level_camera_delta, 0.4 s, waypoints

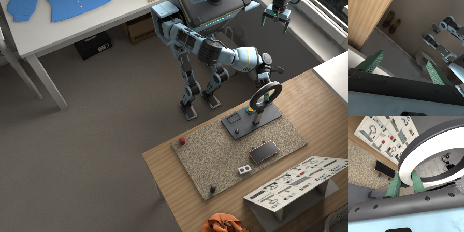R 381 1296 841, 0 20 -98, -35 -92 -19, 28. L 462 1226 1252, 0 100 0, -85 0 53, 110. Base. Camera 2267, -5 86 51, 100 5 0

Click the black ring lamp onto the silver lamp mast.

R497503497501499499473 L500500499 B500500500
